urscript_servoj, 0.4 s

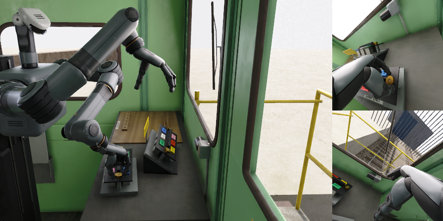R joints 80 65 -35 95 -108 99 -139, 561 -152 413, 0 0 -100, 100 0 0, 96, tips 17 -13 122, 29 106 123, 6 107 125, -18 107 121. L joints 103 0 -95 90 81 -98 155, 429 -177 86, 0 0 -100, -70 -71 0, 16, tips 17 -23 123, 25 -68 124, 6 -44 65, -13 -41 57. Torso joints 671. Base. Camera 655 -1095 639, -5 95 -31, 100 6 1
servoj([1.4035, 1.1335, -0.6110, 1.6545, -1.8767, 1.7351, -2.4285]) # right
rq_move(0) # right
set_thumb([0.017, -0.013, 0.122]) # right
set_index([0.029, 0.106, 0.123]) # right
set_middle([0.006, 0.107, 0.125]) # right
set_ring([-0.018, 0.107, 0.121]) # right
servoj([1.7909, -0.0028, -1.6633, 1.5634, 1.4127, -1.7108, 2.7022]) # left
rq_move(213) # left
set_thumb([0.017, -0.023, 0.123]) # left
set_index([0.025, -0.068, 0.124]) # left
set_middle([0.006, -0.044, 0.065]) # left
set_ring([-0.013, -0.041, 0.057]) # left
set_torso([0.671])
set_base([0.000, 0.000, 0.0000])

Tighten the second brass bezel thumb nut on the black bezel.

servoj([1.4037, 1.1328, -0.6110, 1.6548, -1.8768, 1.7349, -2.4276]) # right
servoj([1.7570, -0.0900, -1.6145, 1.3879, 1.5299, -1.8284, 2.8691]) # left
rq_move(211) # left
set_thumb([0.018, -0.023, 0.123]) # left
set_middle([0.006, -0.044, 0.069]) # left
set_ring([-0.013, -0.040, 0.061]) # left
set_base([0.000, 0.000, 0.0004])
